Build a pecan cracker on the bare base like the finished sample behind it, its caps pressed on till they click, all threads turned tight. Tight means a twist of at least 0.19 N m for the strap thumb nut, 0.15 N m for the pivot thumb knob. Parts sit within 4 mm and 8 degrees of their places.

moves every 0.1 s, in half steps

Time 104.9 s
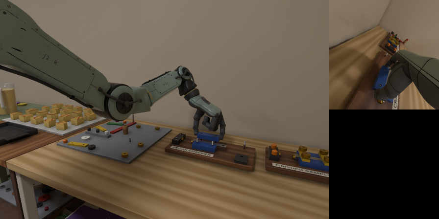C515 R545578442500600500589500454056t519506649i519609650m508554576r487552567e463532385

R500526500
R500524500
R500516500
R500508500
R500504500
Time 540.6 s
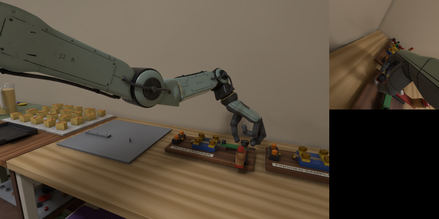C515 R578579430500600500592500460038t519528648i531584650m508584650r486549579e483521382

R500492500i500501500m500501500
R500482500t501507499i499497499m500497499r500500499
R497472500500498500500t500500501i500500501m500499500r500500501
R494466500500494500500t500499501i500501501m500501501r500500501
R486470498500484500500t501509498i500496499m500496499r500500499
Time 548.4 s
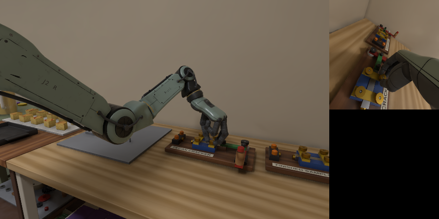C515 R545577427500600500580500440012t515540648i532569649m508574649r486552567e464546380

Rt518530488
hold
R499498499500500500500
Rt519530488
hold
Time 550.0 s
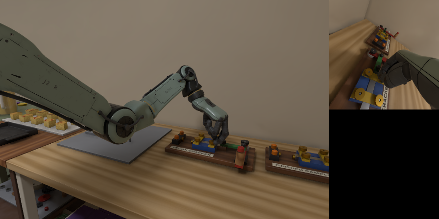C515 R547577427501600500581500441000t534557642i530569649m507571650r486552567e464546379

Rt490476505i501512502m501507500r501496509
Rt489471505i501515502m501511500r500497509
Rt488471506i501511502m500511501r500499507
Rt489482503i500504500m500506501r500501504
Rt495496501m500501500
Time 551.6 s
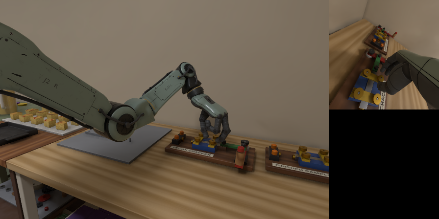C515 R546573426500600500579500439033t519530648i531582650m508582650r487549579e465544380

R503476506500482500500
R505486510500470500500
R508494515500456500500
R508500518500448500500
R509500519500444500500
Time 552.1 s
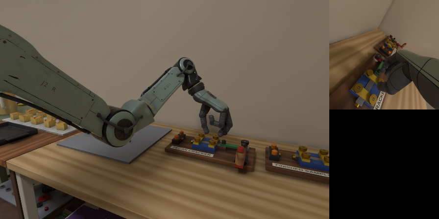C515 R547569429500600500593500464033t519530648i531582650m508582650r487549579e464548377

R511500518500442500500
R511500518503442500500
R509500519503444500500
R509502519500444500500
R509500519500444500500
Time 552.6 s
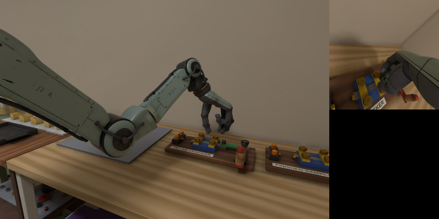C515 R550570435500600499597500523033t519530648i531582650m508582650r487549579e466551371

R511500518503448500500
R509500514503458500500
R506502508503472500500
R503504506501484501500
R500510503
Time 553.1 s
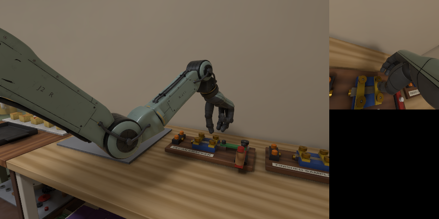C515 R552570439500600500584500555033t519530648i531582650m508582650r487549579e470550368

R500510500
R499510499
R500506500
hold
hold
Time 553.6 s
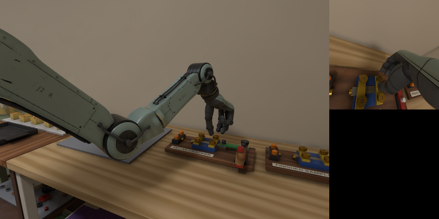C515 R552572439500600500583500555033t519530648i531582650m508582650r487549579e469551368

hold
R500506500
R500512500
R500518500
R500518500
R500514500
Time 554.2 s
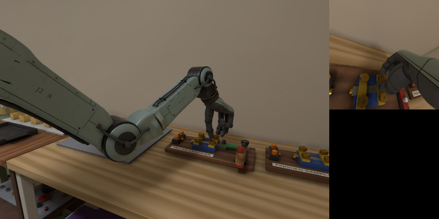C515 R552576439500600500583500555033t519530648i531582650m508582650r487549579e469552367

R500510500
hold
hold
hold
Rt500502500i500496500m500497500
Rt500504500i500495500m500495500
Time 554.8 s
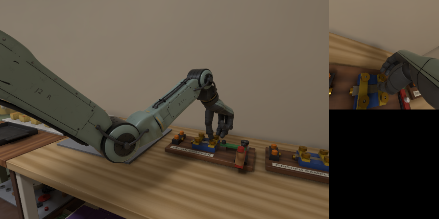C515 R552577439500600500584500555031t519530648i531581650m508581650r487549579e468552367

Ri500495500m500495500
Rt500503500i500494500m500495500
Rt500503500i500495500m500495500
Rt500503500i500494500m500495500
Rt500504501i500494500m500499500
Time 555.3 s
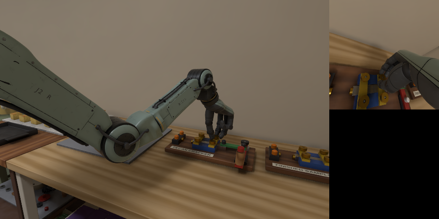C515 R552577439500600500584500555019t520535648i531572650m508574650r487549579e468552367

Rt500499500i500498499m500499499
Rt501510497i499495497m500494497r500500499
Rt502519493i498491496m499489495r500500496
Rt502520494i498490497
Ri498490497r500500496
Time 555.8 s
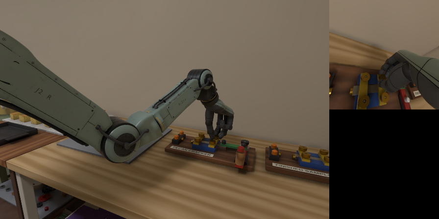C515 R552577439500600500584500555014t520538648i531570650m508572649r487549576e468552367

Rr500500497
Rr500500497
Rr500500497
Rm500491497r500501497
hold
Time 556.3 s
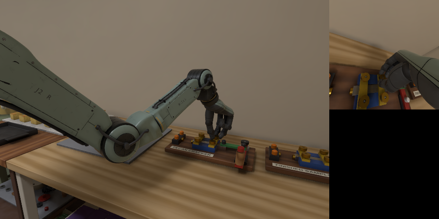C515 R552577439500600500584500555014t520538648i531570650m508571649r487549571e468552367

Rt501519494r500501497
R500498500
hold
Rr499502499
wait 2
R500498500500508500500
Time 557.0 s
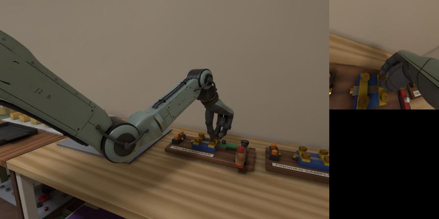C515 R552577439500600500584500555014t520538648i531570650m508571650r486552568e468552367

R500498500500518500500
R500498500500528500500
R500498500500534500500
R500498500500536500500
R500498497500536500500t505520493i498490496m500490495
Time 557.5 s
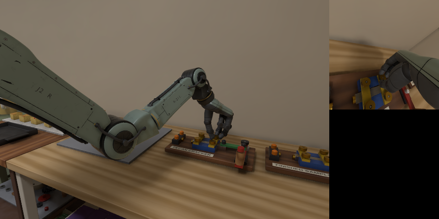C515 R552577439500600501595500531013t516538648i531569650m508572650r486552568e466551370

R500498497499536499500t507523492i498489496m499488494
R501498499499536499500t509526491i497488495m499486493
R500498497500536500500t510527490i497488495m499484493
R500496497500538500500t512527490
R501496496499538501500
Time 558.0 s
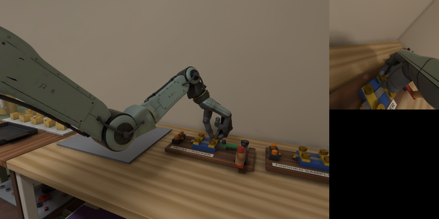C515 R552577439500600501600500498012t511540647i532567649m509574650r486552568e465548376

R501498496499538501500t516526491m499482492
R500498494499534499500
R498498496499530499500t518527490
R498498496499526501500
R499498501501518501500t519528490i496487495m497484492
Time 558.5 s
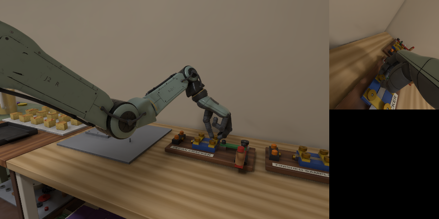C515 R552577438500600500595500469012t513539647i532569649m509570649r486552568e466542381

R500498503500510500500i495485494m498488493
R500498503
Rt519528490i496484494m499489495
hold
Rt514522493i497487495m500492496
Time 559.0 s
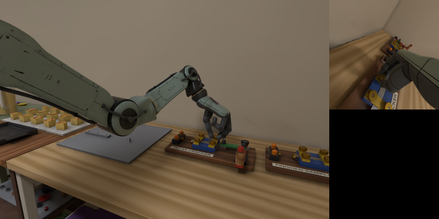C515 R552577438500600500594500466012t513539647i532570650m507569649r486552568e467541382

Rt505507499i498496499m501498499
Rt493500500i499500500m501500500
Rt493499499m500500499
Rt495500499i500501499m500500499
Rt498500499m500501499
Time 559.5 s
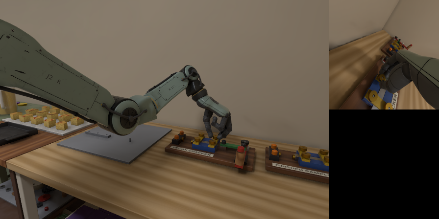C515 R552576439500600500594500465016t513536648i531572650m508571649r486552568e467541382

Rt499498500i500503500m500503500
Rt502494500i500508500m500508500r500498503
Rt504493501i500510500m501511501r501497507
Rt505496501i500506500m501508501r501497508
Rt504499501m500502501r500499507
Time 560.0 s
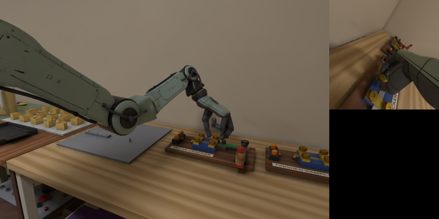C515 R552577439500600500594500465033t517530648i531582650m508582649r487549574e467541382

Rr500500505
Rm500499500r500500503
hold
Rr500500501
Rt501500500
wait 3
R500502500
hold
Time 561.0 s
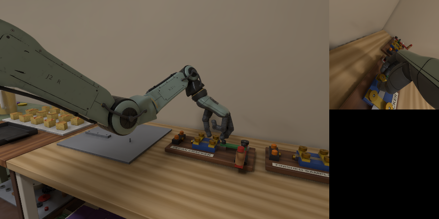C515 R552577439500600500594500465033t519530649i531582650m508582650r487549580e467541382

hold
hold
R500500500500486500500
R500500500500472500500
R499500499500468500500
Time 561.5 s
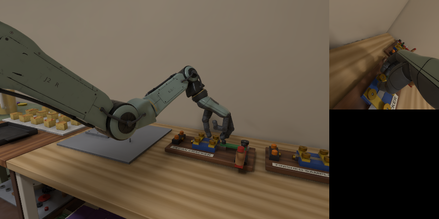C515 R552577439500600500598500478033t519530649i531582650m508582650r487549580e466543380

R499500499500468500500
R501498499500468500500
R501500499500468500500
R500500500500466500500
R499500499501470501500
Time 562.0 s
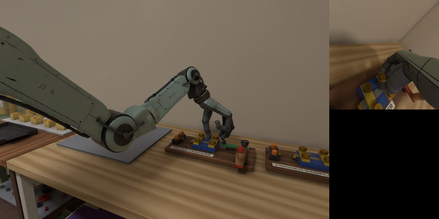C515 R552577439500600499600500510033t519530649i531582650m508582650r487549580e465549374

R500498500503482500500
hold
R500502500500500500500
hold
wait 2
Rt500504500i499497500m500496500
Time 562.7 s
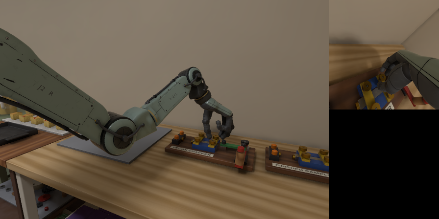C515 R552577439500600500599500515033t519530649i531582650m508582650r487549580e465550373

Rt500506500i499496500m500495500
Rt500506500i500496500m500495500
Rt500505500i500496500m500495500
Rt500505500i500496500m500495500
Rt500500499i500495500m500495500
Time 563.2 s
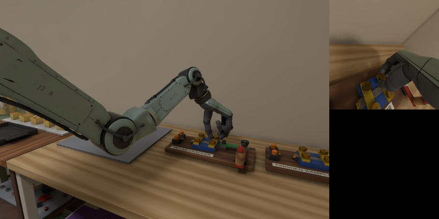C515 R552577439500600500599500515020t520536649i531576650m508574650r487549580e465550373

Rt500499499i500495500m500499500
R500500500t500503499i500500499m500499499
Rt501515496i499497498m499494497r500500498
Rt502524493i499492497m499490496r500500496
Rt502523493i499491498m499489496
Ri498491497r500500496
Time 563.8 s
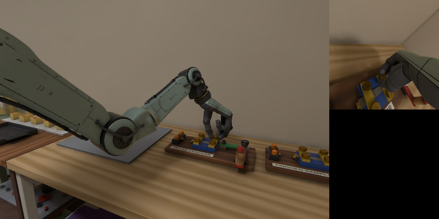C515 R552577439500600500599500515015t519539648i531573649m508573650r487549576e465550373

Rt503522493i498491497m500489495r500500497
Rt503525491i498489496m500488494r500500497
Rt504528490i498488496m500487494r500501497
R500498500500504500500t504530489i498487496m499486494r500501497
R500498500500512500500r500501497
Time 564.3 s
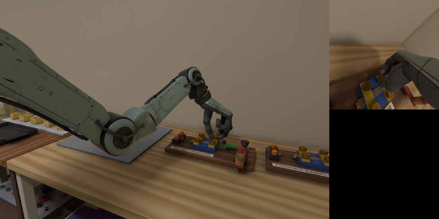C515 R552577438500600500599500515015t519539648i530573649m509572650r487549572e465550373

R501498501500522500500r500501497
R500498500500528500500i498487495
R500500500500532500500
R500500500500532500500t507530489m499484493r500501499
R500498500499530501500
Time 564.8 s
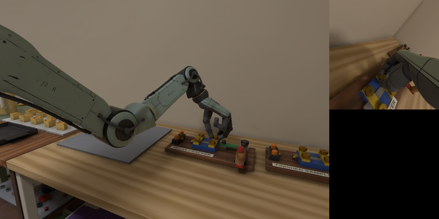C515 R552577439500600501599500488014t516539648i531571649m508573650r487551568e465546377

R500498500499528501500
R501500499500524500500
R501498499500518500500t508526490i497491496m500486493
R501498499500512500500t508524492i498492498m500487494
Rt508526491i498491497m499486493
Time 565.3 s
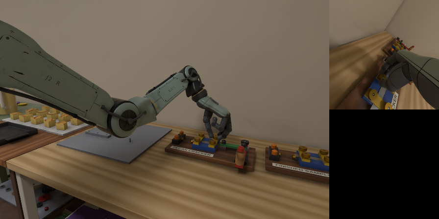C515 R552577439500600500595500469013t517540648i531571649m508573650r487551568e466542382

Rt509529489i498489496m499484492
Ri497489496
hold
Rt504515496i498495498m500492497
Rt499500500i501500500m499500500
hold
Rt500500499i500501500m500501500
hold
Rt501500500i500502500m500502500
Rt501496500i500505500m500505500r500500501
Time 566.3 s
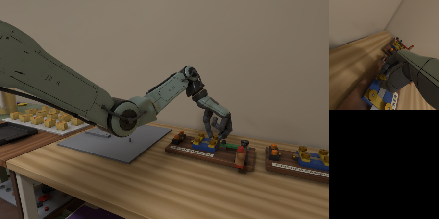C515 R552577439500600500595500468018t517536648i532573649m508574650r487551568e467542382

Rt502493500i500510500m500508499r500498505
Ri499508501r500499506
Rt501497500i499504501m501503500r500499506
Rt501500500r500499506
Rr500499505
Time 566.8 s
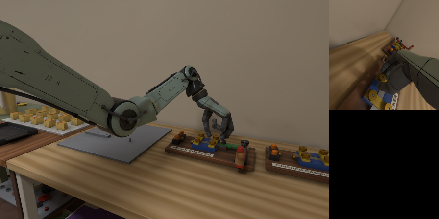C515 R552577439500600500595500468033t519530648i531582650m508582650r487549576e467542382

Rr500499504
hold
hold
R500500500500486500500
R499500499500472500500
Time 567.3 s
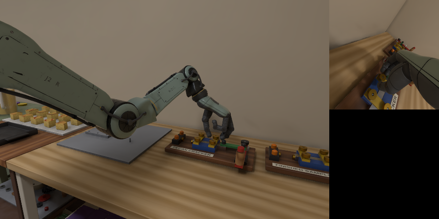C515 R552577439500600500597500476032t519531648i531582650m508582650r487548580e466543381

R499500499500466500500
R500500500500466500500
R500502500500466500500
R500500500500466500500
R499500499500466500500
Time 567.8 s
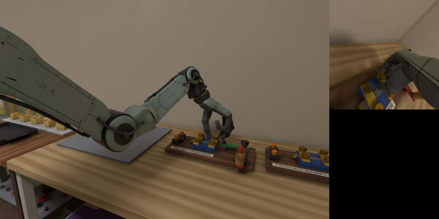C515 R552577439500600499600500505032t519531648i531582650m508582650r487548580e465549375

R501500499501466499500
R501500499501466499500
R500500500501468501500
R500500500501468501500
R499500499500468500500
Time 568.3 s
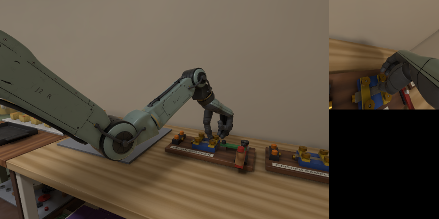C515 R552577439500600500593500537032t519531648i531582650m508582650r487548580e466552369

R499500499500480500500
hold
hold
R500500500t500501500i500498500m500498500
Rt500504500i500494500m500495500
Rm500495500
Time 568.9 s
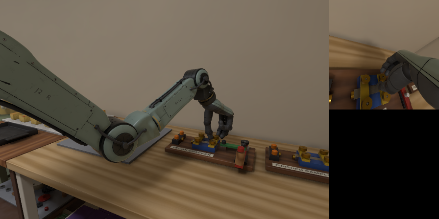C515 R552577438500600500589500545029t519532648i531579650m508579650r487548580e467552368

Rt500504500i500494500m500495500
Rt500503500i500494500m500495500
Rt500503500i500494500m500495500
Rt500503501i500499500m500499500
Rt500504500i500500499
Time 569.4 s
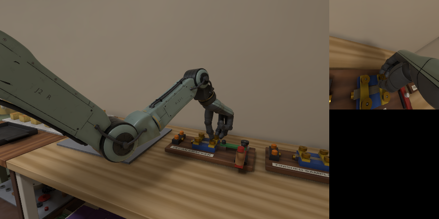C515 R552577438500600500589500545018t520537649i531573651m508574650r487548580e467552368

Rt501509497i499492497m499494497r500500499
Rt502519493i498486496m499488495r500500496
Rt503527489i497482494m499484493
Rr500500496
Rt503528489r500500497
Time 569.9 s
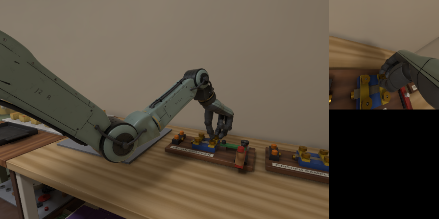C515 R552577438500600500589500545013t520539648i532570650m508571649r487548575e467552368

Rt503527490r500500497
Rr500501497
R500498500500502500500
R500498500500510500500r500501497
R500500500500518500500
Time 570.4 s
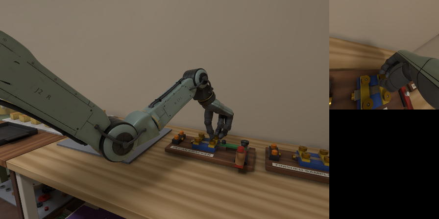C515 R552577439500600500591500542013t519539648i532570650m508571649r487550571e467552368

R500500500500528500500r500501497
R500498500500534500500
R500500500500534500500
R500500500499532501500t507527490r500501499
R500498497499528501500
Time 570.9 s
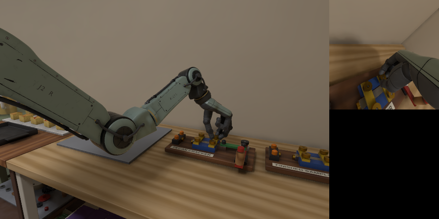C515 R552577439500600500599500512012t514540647i532569650m508573650r487551567e465550373

R500498497499520499500
R500498497499512499500t511527490m499484493
hold
Rt513527490m499483493
hold
R500498500500500500500t514528490
hold
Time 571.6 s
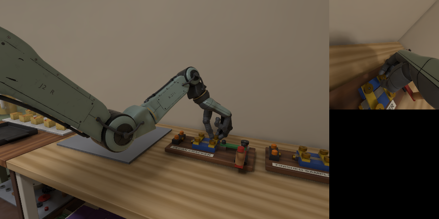C515 R552577439501600500600499505012t513540647i532568649m509573650r487551567e465549375

Rt515528489
hold
Rt514524492i497488496m499485494
Rt506510498i498495499m499494498
Rt499500500i500501500m499500500
Rm500501500
R500500497t501500500
Rt502500500i500501500m501501500
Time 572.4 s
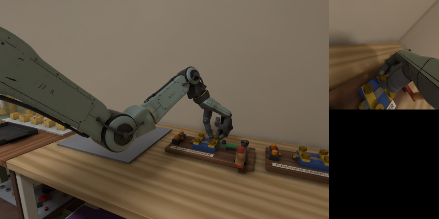C515 R552577439501600500600499505016t512537648i532570650m508575651r487551567e465549375

Rt502498500i500502500m500502500
Rt503494499i500508499m500506499r500499502
Rt505491500i500512499m500507499r500499506
Rt504494501i498511500m500504500r500499507
R499500501t503499501i498505501r500499507
